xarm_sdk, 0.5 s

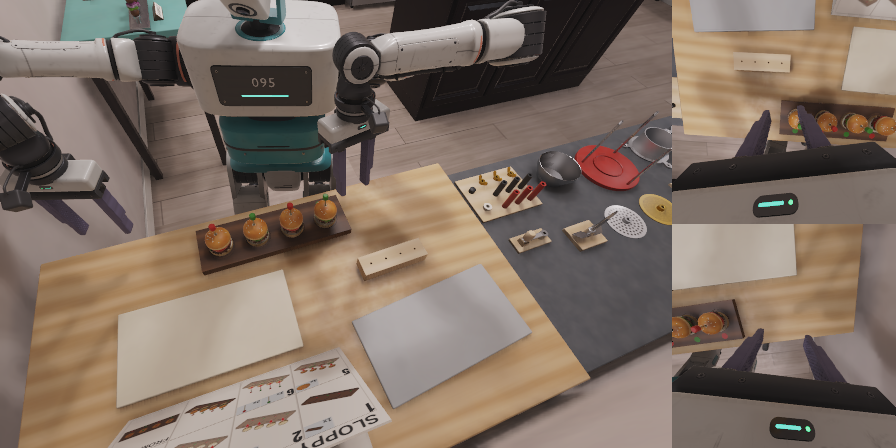R 400 -320 168, 0 0 -100, 0 -100 0, 74. L 328 184 200, 14 7 -99, 48 -88 1, 50. Base. Camera 774 89 736, -54 8 -84, 7 100 5
right.set_servo_cartesian([400.1, -319.8, 168.1, 179.9, 0.1, 0.2])
right.set_gripper_position(494)
left.set_servo_cartesian([328.3, 184.2, 200.3, 179.4, -8.9, 28.5])
left.set_gripper_position(331)
base.move(0.0, 0.0, 0.0)

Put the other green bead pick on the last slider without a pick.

right.set_servo_cartesian([400.0, -320.0, 168.0, 179.8, 0.1, 0.1])
left.set_servo_cartesian([345.4, 216.4, 208.8, 179.6, -9.4, 28.4])
left.set_gripper_position(460)
